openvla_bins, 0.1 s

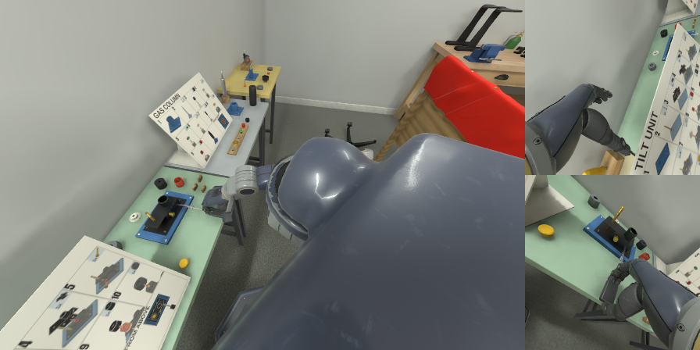R -163 138 649, -2 64 77, -98 -17 11, 43, tips 15 19 124, 24 76 125, 5 76 125, -10 43 56, -22 42 51. L -485 327 117, 0 64 77, 61 61 -51, 96, tips 15 12 123, 21 -106 124, 4 -106 125, -13 -107 122, -28 -104 102. Base. Head -57 50. Camera 624, 0 -64 -77

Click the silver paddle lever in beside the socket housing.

127 128 128 128 128 128 73 128 128 128 128 128 128 128 128 128 128 128 128 128 128 128 128 128 128 128 128 128 255 128 128 128 128 128 128 128 128 128 128 128 128 128 128 128 128 128 128 128 128
